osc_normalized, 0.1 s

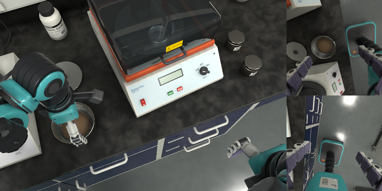R 609 60 1185, 0 0 -100, 0 -100 0, 116. L 305 359 1086, -1 4 -100, -2 -100 -4, 116. Camera 415 91 1708, 12 40 -91, 94 -35 -3

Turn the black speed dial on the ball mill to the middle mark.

[0.002, 0.001, -0.001, 0.000, 0.000, 0.000, -1.00, 0.146, -0.013, -0.042, 0.047, 0.013, -0.030, -1.00]
